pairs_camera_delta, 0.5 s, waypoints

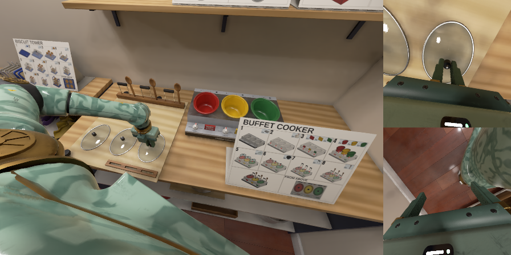R 303 733 564, -13 79 60, -87 -38 32, 110. L -203 82 679, 0 64 77, 97 18 -15, 17. Base. Head 30 50. Camera 1461, 0 -64 -77

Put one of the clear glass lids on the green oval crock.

R: position x=+0 y=+0 z=+0 rotation rx=-0.1 ry=-0.1 rz=+0.0 | L: position x=+5 y=-63 z=-18 rotation rx=+0.0 ry=-3.7 rz=-4.5 grip=-17 | base forward=+0 left=+0 turn_left=+0.0
